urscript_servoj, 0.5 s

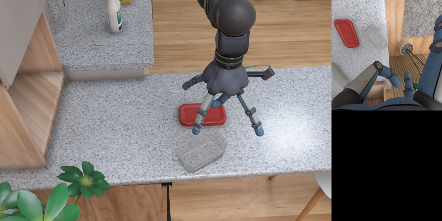R joints 13 36 80 0 -113 46, 487 -110 281, 6 -1 -100, 52 -85 5, 43, tips 0 27 97, 113 0 130, 0 86 147, -113 0 130. Torso joints 596. Base. Camera 936 -353 842, -64 15 -75, 23 97 0
servoj([0.2218, 0.6326, 1.3989, -0.0003, -1.9655, 0.7991])
rq_move(183)
set_thumb([0.000, 0.027, 0.097])
set_index([0.113, 0.000, 0.130])
set_middle([0.000, 0.086, 0.147])
set_ring([-0.113, 0.000, 0.130])
set_torso([0.596])
set_base([0.000, 0.000, 0.0000])

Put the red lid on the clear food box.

servoj([0.2218, 0.6423, 1.4216, -0.0003, -1.9977, 0.7991])
rq_move(182)
set_index([0.112, 0.000, 0.131])
set_ring([-0.112, 0.000, 0.131])
set_torso([0.545])
set_base([0.000, 0.000, -0.0002])
